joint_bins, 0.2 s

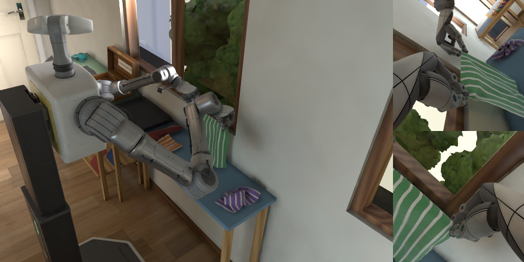R joints 36 36 -36 117 20 -83 45, 669 -173 253, 17 -1 -99, 97 18 17, 0, tips 17 43 136, 27 54 136, 7 56 137, -11 47 60. L joints 39 32 -32 107 68 -56 -36, 669 31 252, 36 -32 -88, -8 93 -37, 0, tips 17 -43 135, 26 -52 135, 7 -55 137, -11 -46 60. Torso joints 812. Base. Camera -282 -1148 1137, 52 65 -56, 79 -61 3

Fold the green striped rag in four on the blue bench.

125 127 129 123 130 137 127 0 128 128 128 128 128 128 128 128 128 128 128 128 128 127 125 124 124 130 125 0 128 128 128 128 128 128 128 128 128 128 128 128 128 128 128 128
